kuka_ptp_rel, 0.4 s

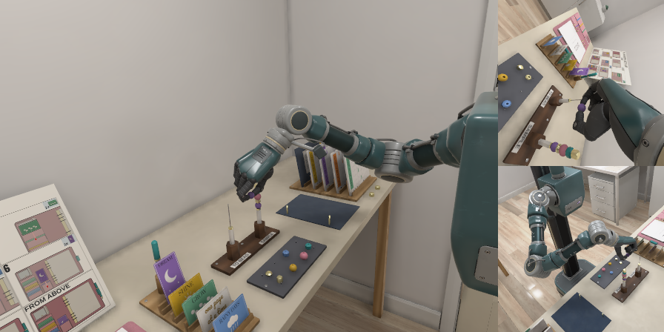R joints 52 40 -40 111 73 -75 -44, 545 -60 157, 43 0 -90, 4 100 2, 5, tips 18 32 106, 18 61 108, 7 44 67, -10 42 60, -22 40 54. Torso joints 611. Base. Camera 91 488 480, 60 -74 -32, -79 -61 -8

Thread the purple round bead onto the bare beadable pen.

PTP_REL {A1 4.70, A2 -7.30, A3 -3.14, A4 -5.81, A5 -5.90, A6 -0.95, A7 5.62}
GRIP(2.4)
SET_ring({ring_x 0.4, ring_y -0.6, ring_z 1.3})
